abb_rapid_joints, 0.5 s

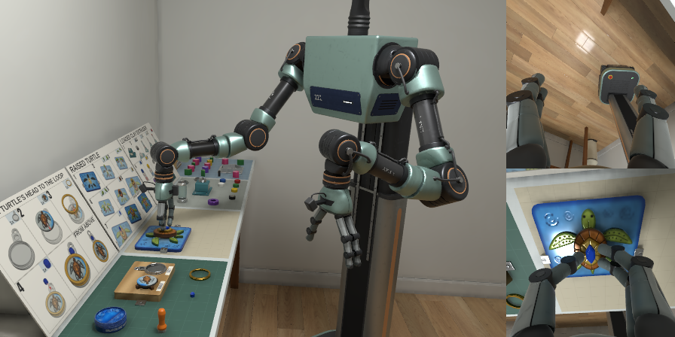R joints 32 2 56 1 -88 125, 583 -258 57, 0 -1 -100, -59 -81 1, 19, tips 0 -18 146, 12 19 146, -12 18 146. L joints 3 30 116 34 -115 104, 409 344 187, 0 0 -100, 0 -100 0, 126, tips 0 75 145, 12 -74 147, -12 -74 147. Torso joints 839. Base. Camera 1060 1042 615, -51 -82 -26, -85 52 4
T_ROB_R: MoveAbsJ [32.2,2.1,55.8,1.4,-88.0,124.9], vmax, fine, tool0;
T_ROB_R: g_MoveTo 19.3;
T_ROB_R: Set_thumb [0.0,-18.1,145.5];
T_ROB_R: Set_index [11.5,18.5,146.5];
T_ROB_R: Set_middle [-11.5,18.1,146.4];
T_ROB_L: MoveAbsJ [2.9,30.2,115.5,33.7,-114.7,103.8], vmax, fine, tool0;
T_ROB_L: g_MoveTo 126.1;
T_ROB_L: Set_thumb [0.0,75.1,145.4];
T_ROB_L: Set_index [11.5,-74.1,146.5];
T_ROB_L: Set_middle [-11.5,-74.1,146.5];
Set_torso [839.0];
Set_base [0.0,0.0,0.0];

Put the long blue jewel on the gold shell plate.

T_ROB_R: MoveAbsJ [29.1,1.6,73.6,1.5,-102.6,125.6], vmax, fine, tool0;
T_ROB_R: g_MoveTo 18.5;
T_ROB_R: Set_thumb [0.0,-17.5,145.8];
T_ROB_R: Set_index [11.5,17.5,146.5];
T_ROB_R: Set_middle [-11.5,17.1,146.4];
